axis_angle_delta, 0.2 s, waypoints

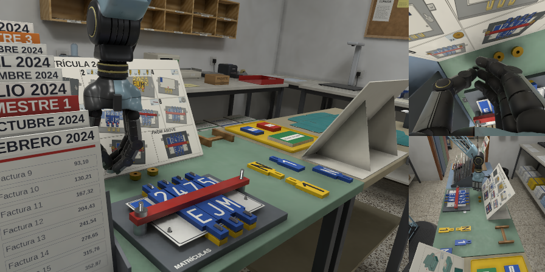R 754 342 69, 0 0 -100, -10 -99 0, 0, tips 0 -11 176, 30 6 177, 0 9 179, -30 5 177. Base. Camera 97 511 335, 82 -49 -29, -49 -87 9

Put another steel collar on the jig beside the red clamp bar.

position: -1.3 -2.2 0.7; rotation: -0.14 0.16 0.98 0.2; thumb: 0.0 0.5 -0.2; index: 0.0 0.0 0.0; middle: 0.0 -0.5 -0.2; ring: 0.0 0.0 0.0
